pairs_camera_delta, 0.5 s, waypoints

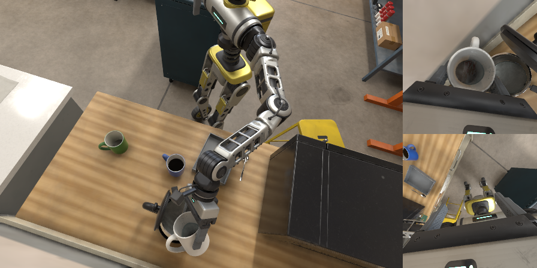R -45 -448 671, -9 42 90, -47 -82 33, 110. L -29 270 557, -27 92 28, -42 -37 83, 78. Camera 912, 9 -42 -90

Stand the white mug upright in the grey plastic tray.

R: position x=+0 y=-1 z=+0 | L: position x=+0 y=-3 z=-3 rotation rx=+9.5 ry=-5.3 rz=+3.5 grip=-11
